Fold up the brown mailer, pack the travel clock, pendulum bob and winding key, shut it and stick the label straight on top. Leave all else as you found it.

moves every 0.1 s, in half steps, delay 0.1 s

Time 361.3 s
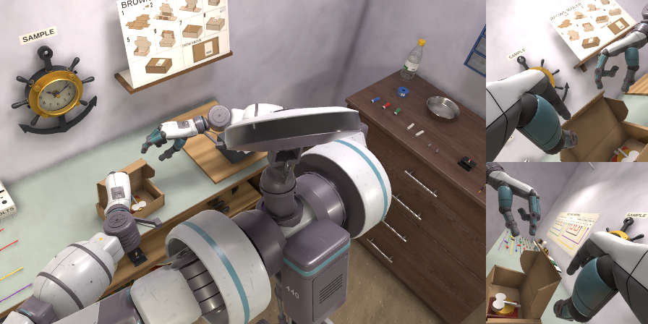C548 R459796520439577480427436477035t521520653i521596655m509554593e622770527 L438790471482579558522561424021t521473654i523416657m509446591e403750315

R477504490500496500500 L423510477500552498500
R477506490500496500500e474504504 L416516500502554498500
R479506491500496498500e478500507 L408522528504554498500i500500499
R483508489500496498500e480500505 L430528552502548498500e477546569
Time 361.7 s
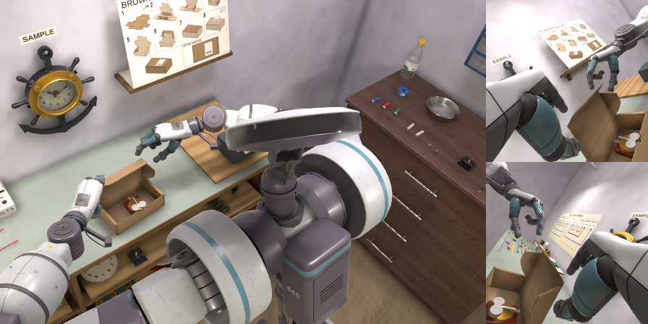C548 R455797518440577479427436475035t521520653i521596655m509554593e617771528 L424792466504578562494562422036t521481653i522403655m509446592e404736304

R487508489502494498500 L471526570500536498500e474552587
R493508491502494496500 L508526565498524500500e477536579
R497508492500494496500 L525522546494516502500t500499500e480514561
R498502494500496498500 L525514522494510504500e488500535
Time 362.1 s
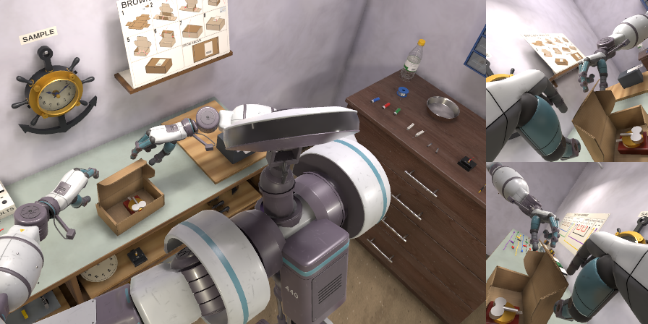C548 R451799515442579478427438472035t521520653i521596655m509554593e613771529 L417798479523578559473563427036t522481653i522404654m509446592e400745320

R498500496
hold
hold
hold
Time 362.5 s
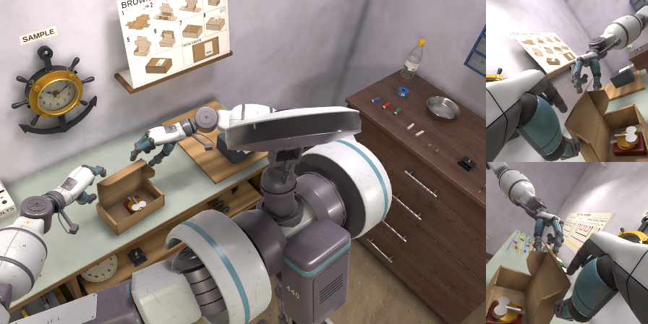C548 R451799514443579477427439470035t521520653i521596655m509554593e612771529 L420800481524580556469561427035t522480653i522404654m509446592e398745325

hold
hold
R500498502
L500498500
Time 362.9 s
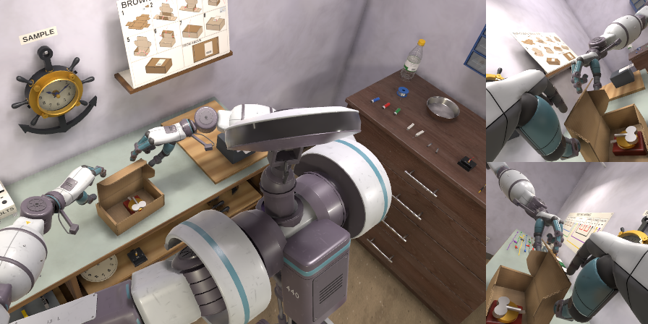C548 R451799515443579477427439470035t521520653i521596655m509554593e612771529 L420800481524580556469561427035t522480653i522404654m509446592e398745325

R500498500
hold
hold
R495502488500494500500 L514504507500506500500
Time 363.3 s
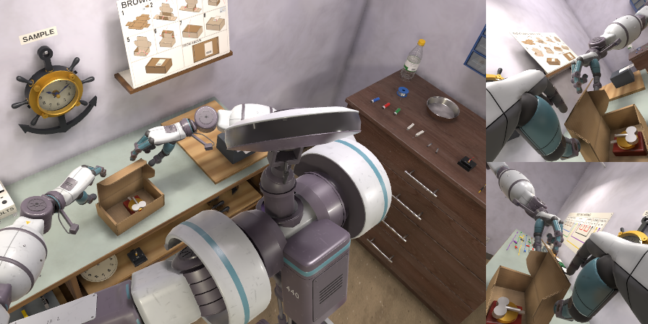C548 R451799515443579477427439470035t521520653i521596655m509554593e612771529 L420799481524580556469561427035t522480653i522404654m509446592e398745325

R490504473500488500500 L527506512500512500500
R490508465500486500500 L535508510500514498500
R496510468498484504500 L534508504504516498500
R506514468496480506500 L531514492506520496500
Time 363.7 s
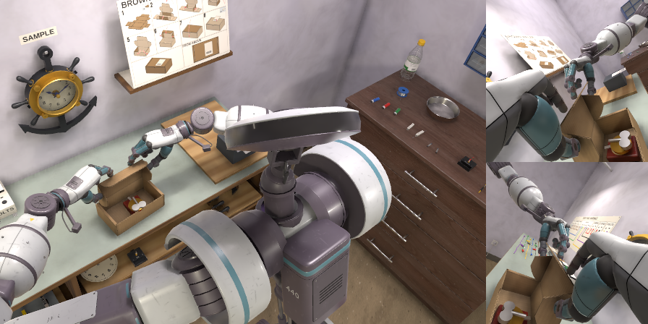C548 R450800509445579472430439464035t521520653i521596655m509554593e609773528 L426801483529579554463561430035t521481653i522404654m509446592e398747328

R516520473495478508500 L525518484508522495500
R519522479495476508500 L521520481508524495500t501499501
R519526479494474506500 L519524481506526494500
R519528483496472504500t501501500e479520489 L515526483504528494500
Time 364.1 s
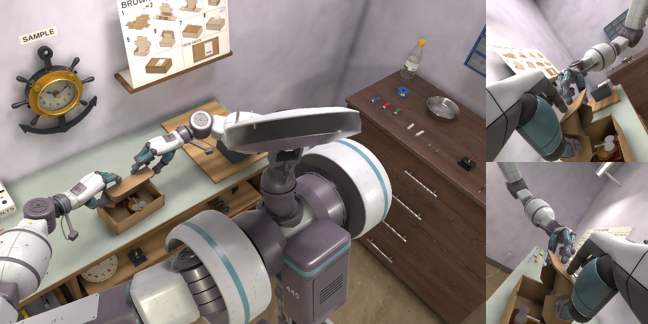C548 R453803504446575461440434456036t521519653i521597654m509554593e607780524 L431804479540575553454566440036t521481653i522404654m509446592e399753329

R519528485496470504500e472514494 L513528483502528494500
R517528489496472502500 L511528483502528496500
R515528491498474502500 L509526487502526498500
R508518497500484500500 L505516492500516498500
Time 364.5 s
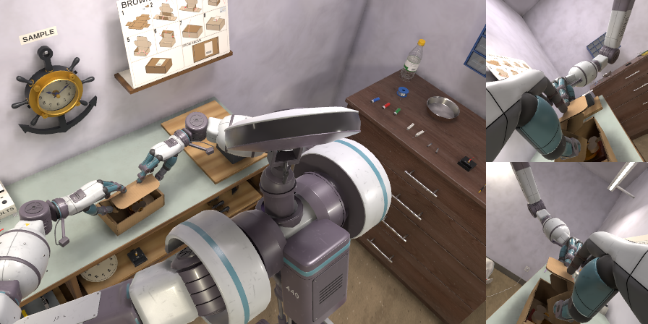C548 R457809500453572449452431447036t521519653i521598655m509554593e602784521 L434809475552572545446569452035t521481654i522404654m509446592e400758334

Ri501498500 Lt500498499
Rt500505500i501494500m500500498
Rt500506500i501492500m500500496 L502500500500502500500
L500500500
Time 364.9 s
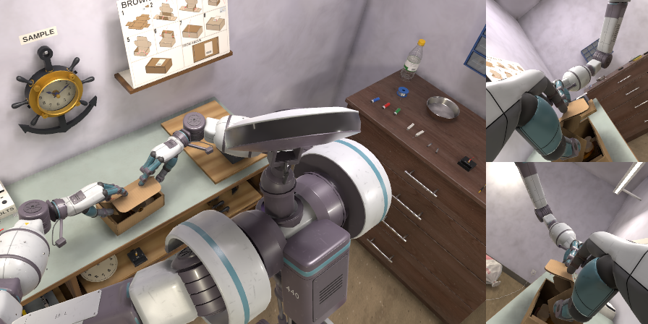C548 R458810500455572447454431444035t522521653i521599655m509554592e599785521 L435811474554572543444569455035t521480653i522404654m509446592e400760336

R500502500m500500496
Ri501494499m500500496
Rm500500496
Rt500502499m500500496
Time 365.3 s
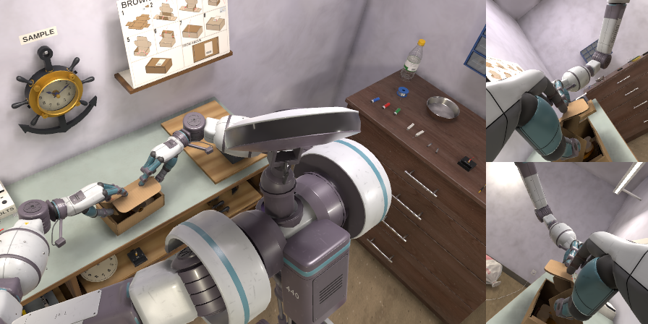C548 R458810500455572447454431444033t522523654i521598655m509554587e599785521 L435811474555572543444569455035t521480653i522404654m509446592e400760337

R504498504500502498500i500493499m500500498 Lt500498500
R513484513502506494500i500493500m500500501
R517472519509514489500t500503500i500493500m500500503
R507468512515528479500t500504500i501495500
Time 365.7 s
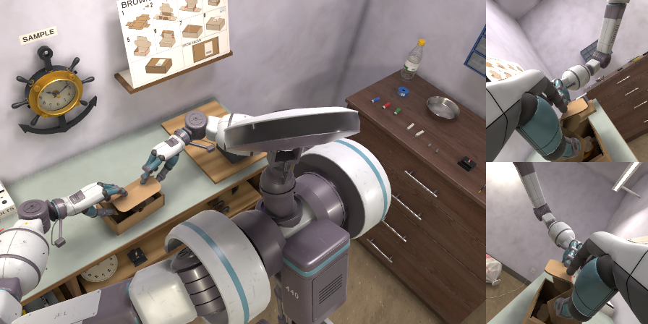C548 R459808501456574449450433445029t522524653i522593654m509554585e601784522 L434811474555572543444569455035t521480653i522403654m509446592e400760337

R498468500518536473500t500506500i500496500m500500502e543422543
R492466495518540471500t500507499i501495499
R492470497516536475500t500499500i500500501m500500506 Lt500499501i499501501
R496484498509520487500t499500501i500498501 Lt500500501
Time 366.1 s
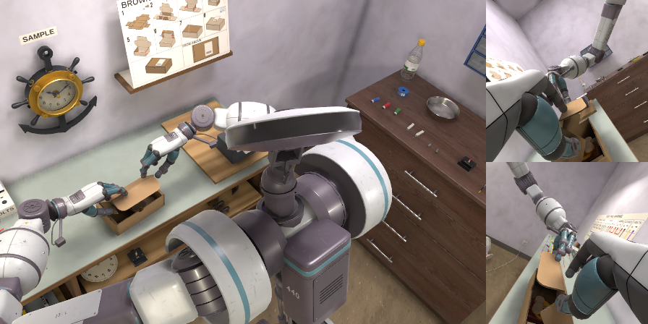C548 R459802503462587470426452454020t522531652i522587654m509554588e609769530 L435810474555572543444569455035t521480653i522403654m509446592e400760337

Rt500501501i500498501
Ri501495500 Li500502500
Rt500507499i501492499m500500499
Rt501519495i503480495m500500497 L500500500t500500499i500503499
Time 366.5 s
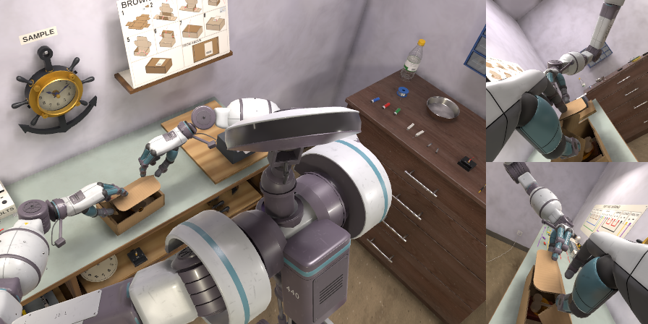C548 R459801503464589474422455457018t522531653i523585655m509554593e610763533 L435811474555572543444569455035t521480654i521403655m509446592e400760337

R500502500t503530490i505470489m500499496
Rt503527491i504474490m500500496
Rt502520493m500500496 Li500502500
Rt503518493i502490496m500500496
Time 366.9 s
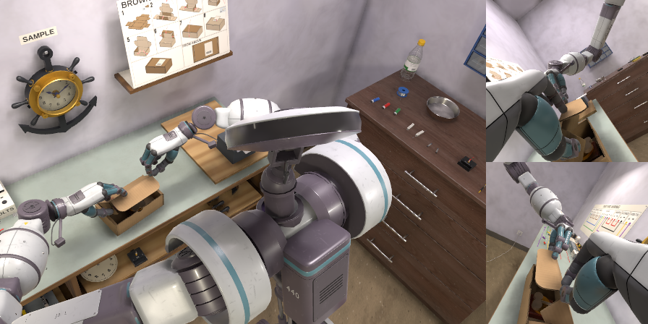C548 R459801503464589474422455457000t522547649i526562648m509554588e610763533 L435810474555572543444569455035t521481653i521405654m509446592e400760336

R496498498500500498500t500485504i497521507m500499504 Lt500498500i500501500
R492490495505510490500t500483503i497522506m500500506
R488482493511524481500t500484503m500501506
R486476493516532477500m500501502e478444527
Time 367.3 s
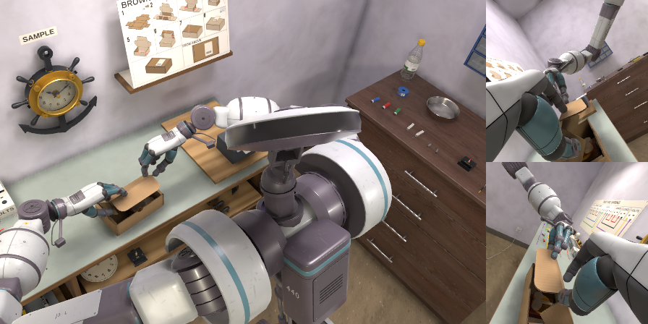C548 R458800503467592478417460460011t522536652i524580655m509553591e609761534 L435811474555572543444569455035t522481653i521404654m509446592e400760336

R485480491514536475500i499502500e467480512 Lt500498500
R481486491510540473500t500500501e454504505
R477490490508544470500t500501500e438508504
R473496488504546470500 Lt500498500
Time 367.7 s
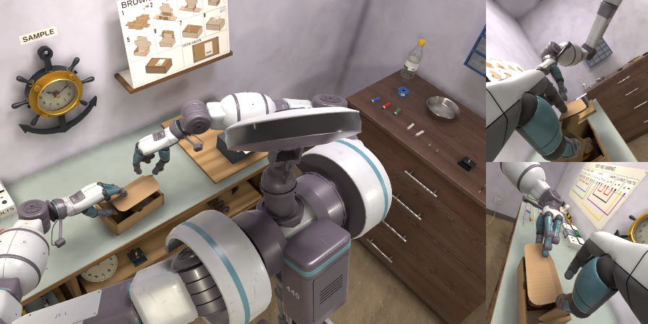C548 R456797502482598492404481482017t521531653i523584655m509554593e603755538 L435811474555572543444569455035t521481653i521404654m509446592e400760337

R469502484502548470500t500501500
R467508480500548472500 Li501501500
R469510478498546472500
R471514480496546470500 Lt500498500
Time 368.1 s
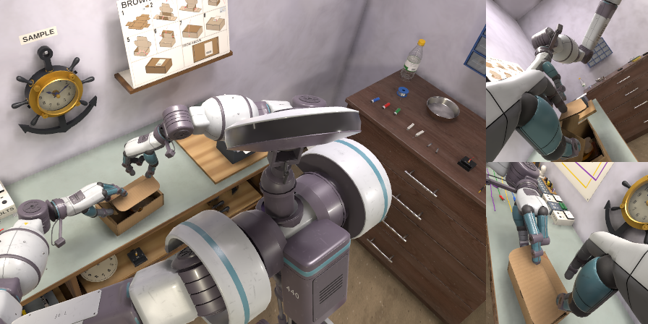C548 R450798498500600495401501516016t522532653i523584655m509554593e585757538 L435811474555572543444569455035t522480653i521404654m509446592e400760337

R473514480498548470500e401500485
R477516476498544474500e409498482
R488518475501534482500
R502526476503522492500 Li500501500
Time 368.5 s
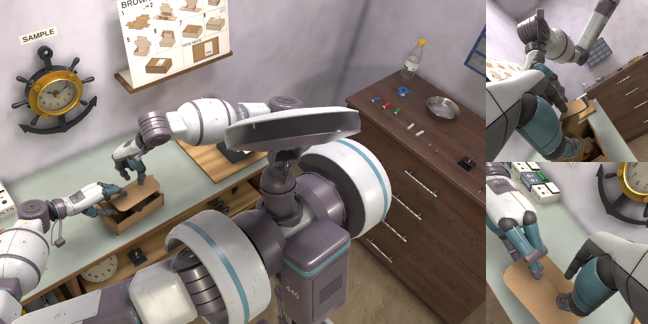C548 R445801494517598489414520547016t522533653i523584655m509554593e566758535 L434811474555572543444569455035t522480653i522404654m509446592e400760337

R513526481504512500500
R517522485504504504500
R511512491504500504500
hold
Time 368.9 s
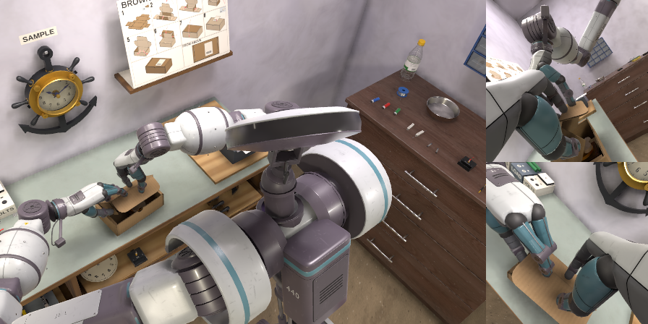C548 R447805490516598490418519554016t522533653i523585655m509554593e564761533 L435811474555572543444569455035t522480653i522404654m509446592e400760337

Lt499498500i499500500
Ri500499500
L496498502t499501500i500497500
L478490505496498504500
R500504500i500498500 L455484511491492509500i500498500
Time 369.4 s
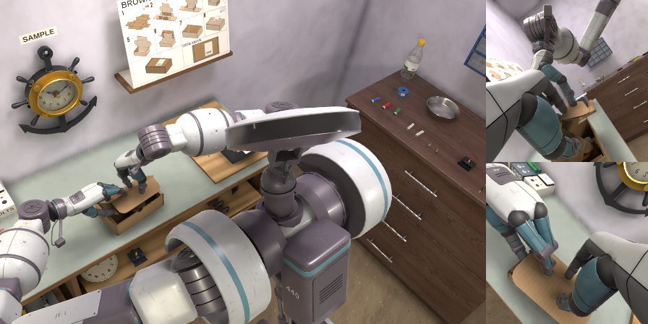C548 R447805490515598491418518554016t521533653i523585655m509554593e564762533 L434811474555572543444569455035t522480653i521404654m509446592e400760337

L434492530483484519500t499501500
L427512549474480528500t500501500
L437528568470482534500
L461542576470488534500
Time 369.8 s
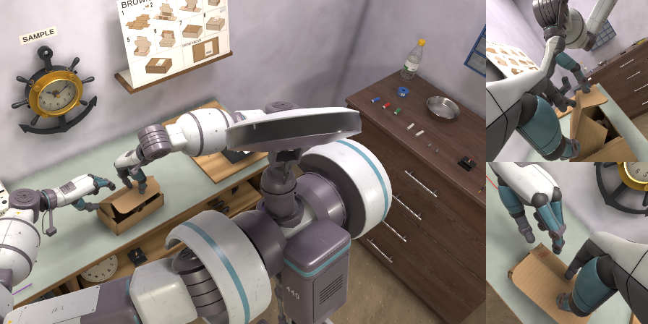C548 R447806490515598491418518554016t521532653i523584655m509554592e564762533 L422810480541583538441556442037t521482653i521402654m509446592e397753341

Rt500501500i500498500 L499556578472498530500
L529564574478506523500
L546562561487508515500
L547554541493504508500
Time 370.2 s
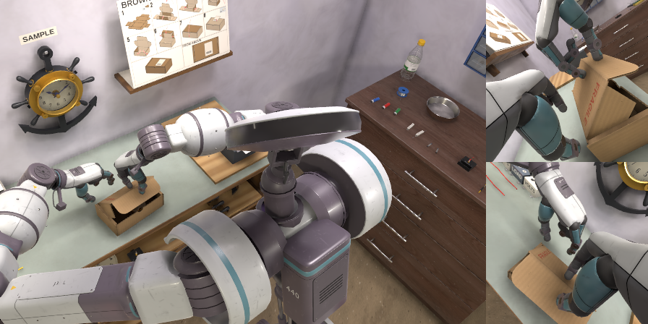C548 R447806490515598491418518554016t521532653i523583655m509554592e564762533 L419822495522595521433531432037t521482653i521402654m509446592e394750361

L539536519
Rt500502499 L528522500
Ri500499499
L504502498
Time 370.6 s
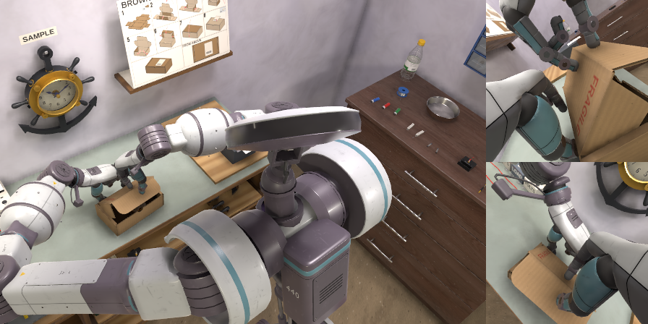C548 R447806490515598490418518554016t521532653i523583655m509554592e564762533 L427831500519596518431526433037t521482653i521402654m509446592e395753368

hold
Rt500501500
R502502500502500502500
R504506500509500515500
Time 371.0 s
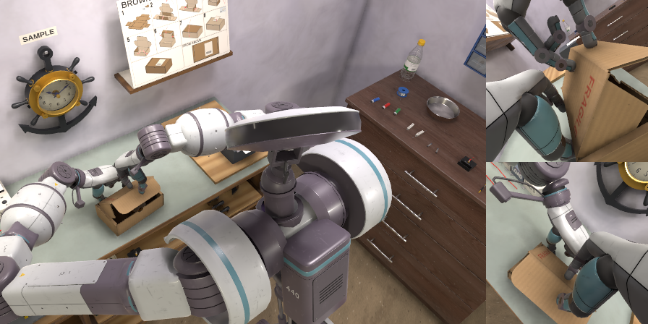C548 R447806490515598490418518554015t521533653i523583654m509554592e564762533 L427831500519596518431526433038t521482653i521402654m509446592e395753368

R506510498516498529500 Lt501501500
R508512499523498540500
R510514497527500544500i500501500e565536492
R510518497527500544500t500501500e563540488
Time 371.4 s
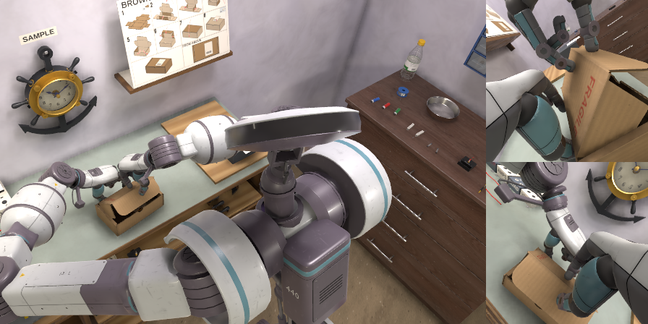C548 R448807490498600501416498554015t522533653i523582654m509554592e572766532 L427831499519596518431526433038t521482653i521402654m509446592e395753368

R506520496525500542500e561546482
R506522496522500537500e554546477
R504520498518500529500t499502500 Lt502500500
R500516500511500517500
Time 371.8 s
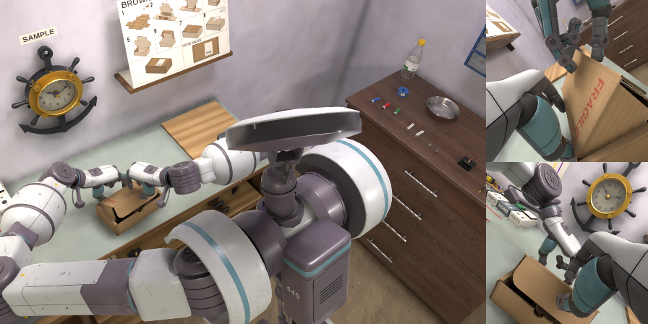C548 R448810490470594519422465551016t522532653i523583654m509554592e583774529 L427831500519596518431526433038t521483653i521402654m509446592e395753368

Rt499503500 Lt502499500
R496504506
Rt500504500
Li501499501
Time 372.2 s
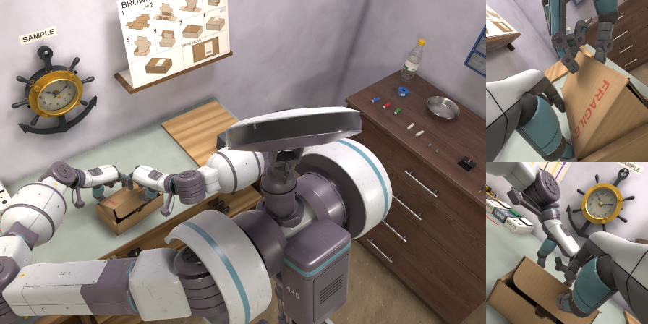C548 R449811489464590523424457549017t521531653i523583654m509554592e586777527 L427831500519596518431527433038t521483653i521402654m509446592e395753368

R495506508504498506500
R493512512507496511500
R495520510509496513500t501504500 Li501500500
R497524508509498515500
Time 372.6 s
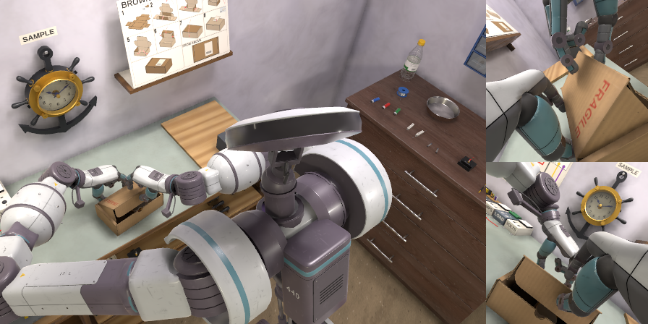C548 R448812490461589524425454547017t521531654i523583654m509554592e588778527 L427831500519596519431527433038t521482653i521401655m509446592e395753368

R502524502t500503500i500500501
R504524498
R504520496498500496500e498500500
R504516494495500490500 Li500500499
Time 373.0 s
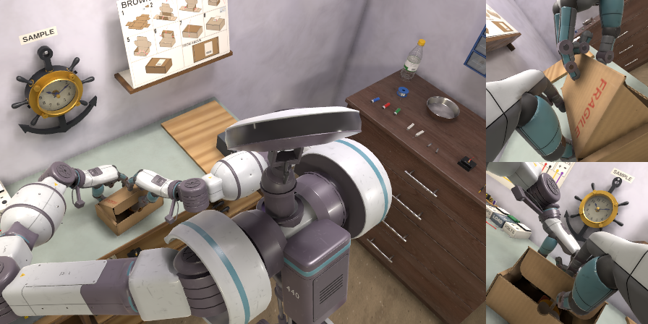C548 R449816490455585527428448545015t522534654i523585655m509554592e592781524 L427831500519596519431527433038t522482653i522402655m509446592e395753368

R504508496495500490500t499502499
R502506498496500494500i500496499
Rt499504498i500495499 Li501500500
Ri500494499
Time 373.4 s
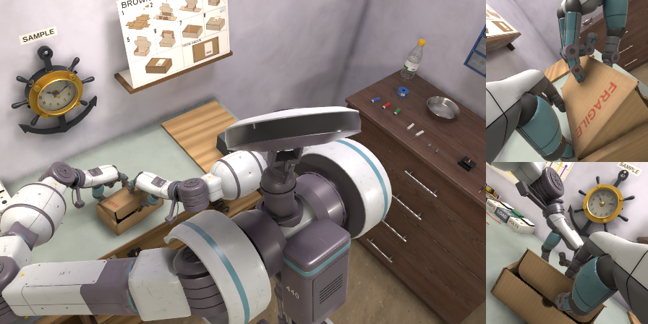C548 R450817489460588525425453546019t522531654i522587656m509554592e590780525 L427831500519596518431526433038t522482653i521402654m509446592e395753368

Ri501493499
R502504498495500492500i501492499
R509508493489500481500t499505499
R513510489484498473500i501491498
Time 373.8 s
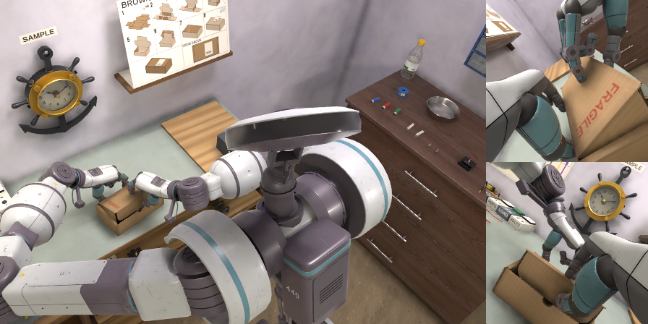C548 R450818489463590522423457548018t521531653i522587655m509554592e590780525 L427831500519596518431526433038t522482653i522402654m509446592e395753368

R513516489480498467500t499505499i501490498e469472518 Lt500499500
R509520491482500469500e465474516 Lt499500500i499500500
R504524494486500473500t500506499i501490498
R500520498489500481500
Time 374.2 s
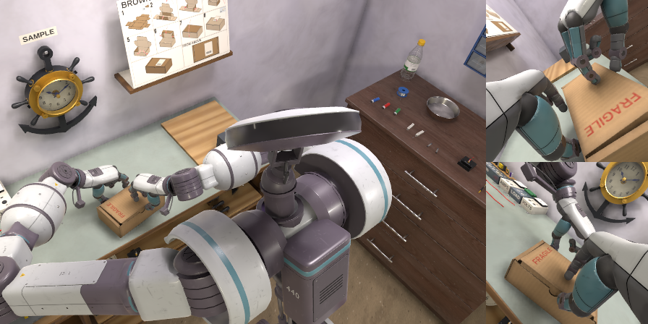C548 R453822486482598510417480551012t520535652i523581654m509554592e584775528 L428831499519596518431526433037t522482653i522402654m509446592e395753368

Rt501499501
Rt501497501i500498500
Ri500499500
Rt501497501
R502494502t500498500i500501500 L492488501t499496500i500504500
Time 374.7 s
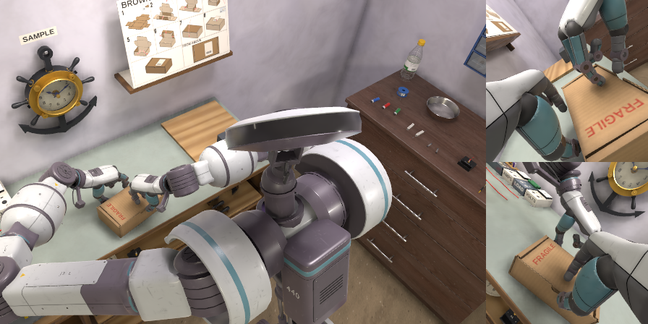C548 R453823486488599507416486552012t521534653i523579654m509554592e582774529 L428831499519596518431526433038t522482653i521402654m509446592e395753368

R504474504t500499500 L480470501t499495500i500505500
R512452527502494504500i500502500 L473442484498498502500
R526444556505490508500i500503501e564448530 L477420456496496504500t500496500i500504500
R541444575505486510500e592436534 L493416427491490507500t500496500i500504500
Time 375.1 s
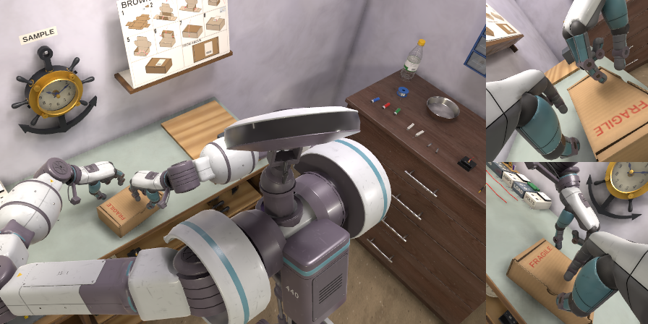C548 R454818488487599507415485550014t522533653i523580654m509554592e584772531 L424825499518597518431526432031t521478653i521406654m509446592e394749366

R545444581505484512500i499502501e602436529 L510428406485482513500i500504500
R539454573505486512500i499501500e593446518 L518448409483480513500t501497500i501503500
R528466556503490508500 L515460429485484509500t502487498i502513498m500500497
R516482533502494504500 L509478456490490505500t500499500i500501500m500500501
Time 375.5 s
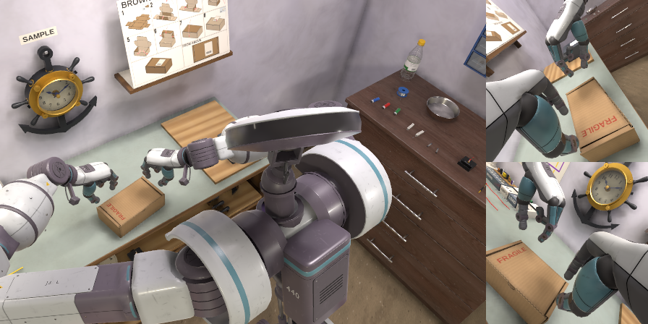C548 R463806503478597510412476541015t522533653i523583655m509554592e604759536 L424809481508599511438514423026t521474653i522410654m509446592e390733349

R505496514 Lt500492499i500508499m500500499
Lt499506501i499494501m500499502
hold
hold
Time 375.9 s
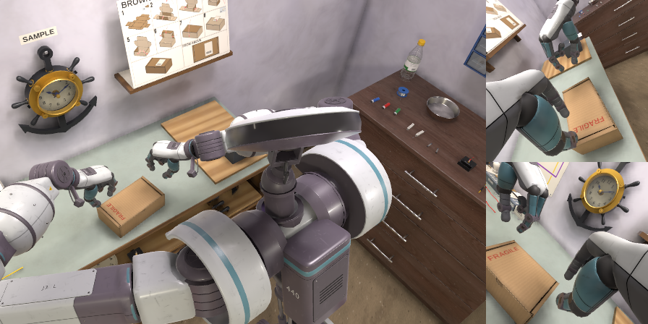C548 R465804508476597510411474538016t522533653i523583655m509554592e609756537 L425807475505600507441509420016t522468653i523417654m509446592e390729344

hold
hold
R500500498 L500500498
hold
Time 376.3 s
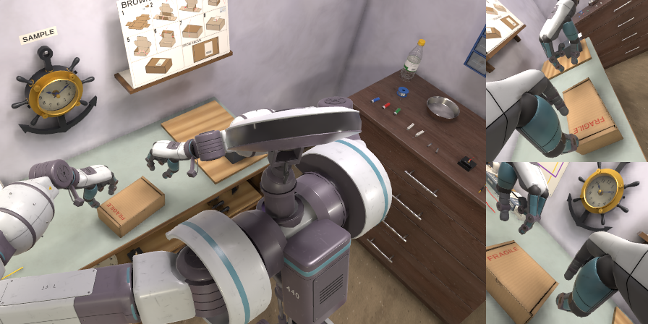C548 R465804508476597510411474538016t522533653i523583655m509554592e609756537 L425806475505600507441509420024t521473653i522411654m509445593e390729344

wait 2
Rt500498501i500503501m500500502
Rt499488502i500516502m499501515
Rt499472502i502527502m497521544
Rt500465500i505537499m496557557
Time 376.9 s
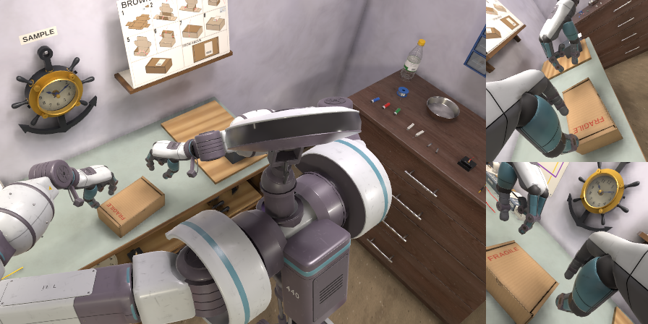C548 R465804507476597510411474538021t521529654i523588656m509554597e609756537 L425806475505600507441509420024t521473653i522411654m509445593e390729344

Rt501466497i506527498m498571543
Rt501479496i505519496m500555517
Rm501526501
Rm500509499
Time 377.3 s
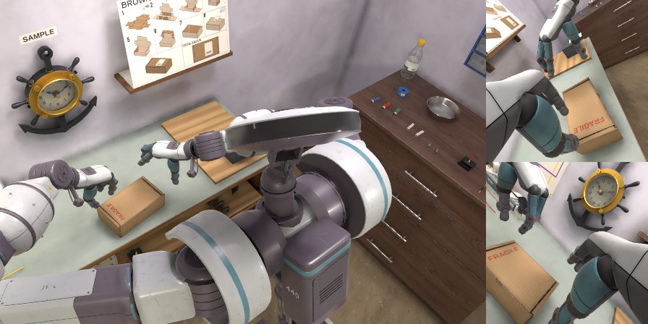C548 R465804507476597510411474538113t522490653i529625655m505621655e609756537 L425806475505600507441509420024t521473653i522411654m509445593e390729344

Rt500501500i501502499m500500499
R516502505500502500500t500504501i501498500m500495500
R539502517502506502500t500508501i500495500m500491500
R570502529502510502500t500509501i500495499m500490501
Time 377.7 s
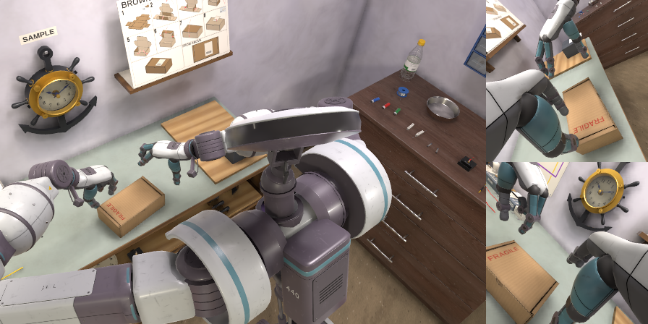C548 R466804508476597510411474538116t522489652i530623656m506627654e610755537 L425806475505600507441509420024t521473653i522411654m509445593e390729344

R594502538502514504500t500511500i500497498m500489500e601474485
R607504543502516504500t499511500m500489500e614464477
R611504545502516502500t499511500i500497499m500489500e618458472
R611504545502516502500t500511500i500493500m500489500e617452466
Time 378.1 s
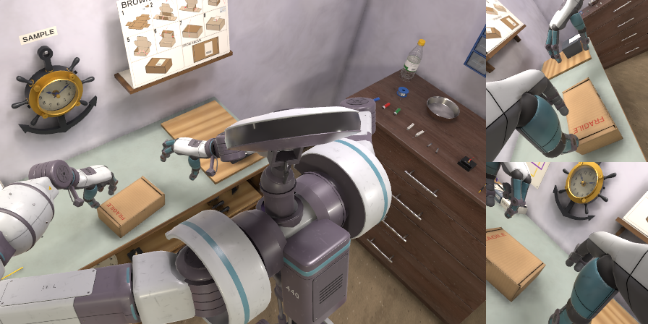C548 R484804515475596514416471546093t522502653i530616655m506613654e630751533 L425806475505600507441509420024t521473653i522411654m509445593e390730344

R611506547502518502500t500511500i500490500m500489500e613448459
R611504547502518502500t500510500i500489500m500489500e607442455
R611504547502516502500t500510500i500490500m500489500e601434453
R613506546502516502500t500509500i500490500m500489500e593430450
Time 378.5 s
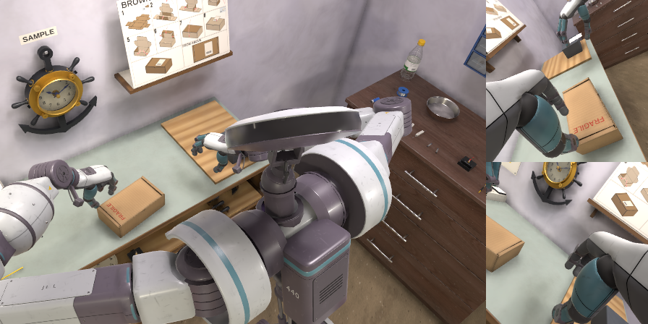C548 R508805525475595519423468556068t521515653i530606655m506600655e654740524 L425806475505600507441509420024t521473653i522411654m509445593e390729344

R613504546504518502500t500509500i500489500m500489500e588426448
R611504545504518502500t500509500i500489500m500495500e578422447
R609504545502516504500t500509500i500489500m500495500
R609506545502516502500t500501499i500497499
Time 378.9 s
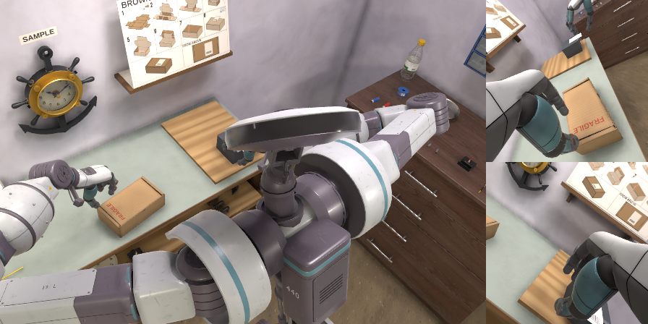C548 R532806535475594524431465564044t521526653i529592655m506587655e673724513 L425806475505600507441509420024t521473653i522411654m509445593e390729344

R605506545502516502500t501513497i500490498m500492498
R590502538502514502500t500501500i500497500m500498500
R568502529502510502500t500502501i500497501
R539502517500506500500t500504500i500497500m500499500
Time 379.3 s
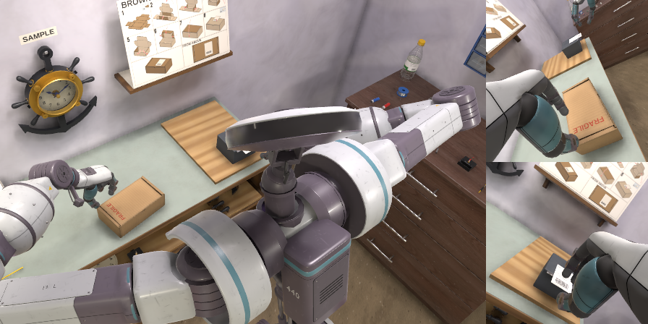C548 R554806544475593528440463570026t522535652i529582654m506581654e683708502 L425806475505600507441509420024t521473653i522411654m509445593e390729344

R516502507t502518495i500488497m500494498
Rt500499500i500501500m500501500
hold
hold
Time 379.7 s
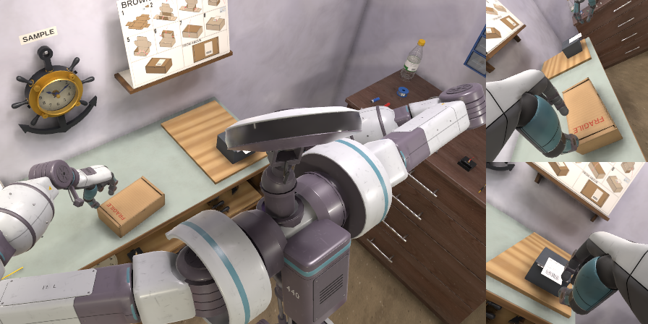C548 R559807546476593529441463572013t523544650i529576653m506579653e685704500 L425806475505600507441509420024t521473653i522411654m509445593e390729344

R500500500
R500502500504500502500
R494512502515502511500
R488524501525502520500
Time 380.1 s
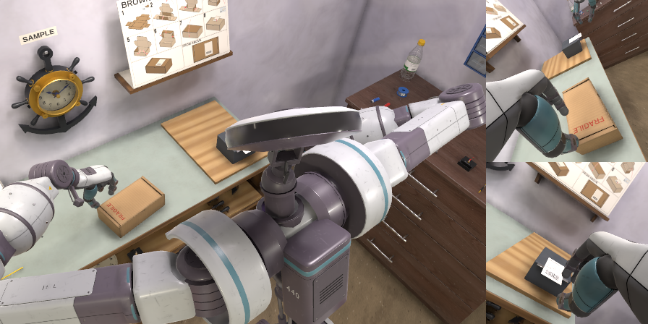C548 R559807546476592530442462572030t521533653i529583655m506583654e685705500 L425806475505600507441509420024t521473653i522411654m509445593e390729344

R482532499534500528500
R480534499540500533500
R476538498540500533500
R474538502540500533500
